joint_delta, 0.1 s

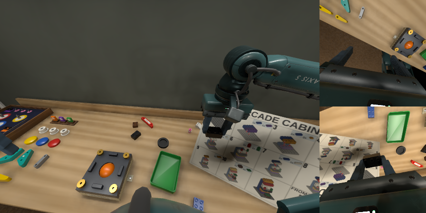R joints 108 61 -87 129 -71 99 87, 328 -219 1081, 0 -1 -100, 28 96 -1, 46. L joints 145 88 -120 119 104 -110 33, 320 399 1102, 1 -1 -100, 0 -100 1, 110. Torso joints 408. Base. Camera 115 -12 1351, 80 -11 -59, -14 -99 0

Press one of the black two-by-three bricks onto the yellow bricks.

R500501500501500500500490 L500500500501500500501500 B492469500
